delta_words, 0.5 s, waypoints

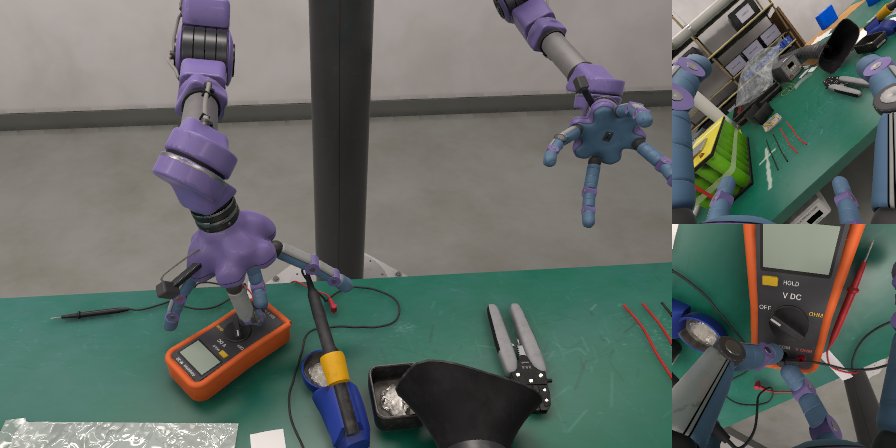R -118 665 630, 21 98 2, -9 0 100, 7, tips 0 -15 177, 136 0 165, -3 11 174, -138 0 164. L 477 566 853, -22 7 -97, -97 -13 21, 195, tips 0 110 179, 110 0 179, 0 -110 179, -110 0 179. Camera 723, 0 62 78, 100 0 0

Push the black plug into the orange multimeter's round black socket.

R down 1 tipaway 0 close 7t500501499i500500500m509496500r500500500 L right 0
